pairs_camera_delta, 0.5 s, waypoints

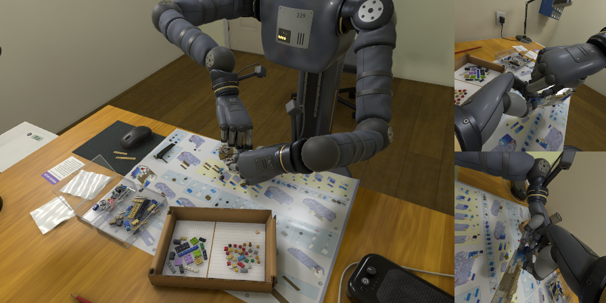R 30 -1 782, -2 87 49, 34 47 -81, 4, tips 18 33 106, 19 59 108, 7 45 62, -10 42 56, -22 42 51. L 37 17 786, -22 0 98, 94 -27 21, 2, tips 15 -37 124, 24 -55 125, 6 -55 125, -10 -43 56, -22 -42 51. Camera 611, -7 -77 -64

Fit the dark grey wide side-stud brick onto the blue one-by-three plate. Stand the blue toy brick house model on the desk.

R: position x=+0 y=+5 z=+4 rotation rx=+0.1 ry=+0.0 rz=+0.0 grip=-4 thumb thumb_x=-1 thumb_y=+3 thumb_z=-2 index index_x=+1 index_y=-6 index_z=-3 middle middle_x=+0 middle_y=-1 middle_z=+0 ring ring_x=-1 ring_y=+0 ring_z=+1 little little_x=+1 little_y=-1 little_z=+1 | L: position x=+0 y=-1 z=-1 rotation rx=+0.1 ry=-0.1 rz=+0.1 grip=-2 thumb thumb_x=+3 thumb_y=-22 thumb_z=-9 index index_x=-2 index_y=+11 index_z=-4 middle middle_x=-1 middle_y=+10 middle_z=-5 ring ring_x=+0 ring_y=+0 ring_z=+0 little little_x=+1 little_y=+1 little_z=+1
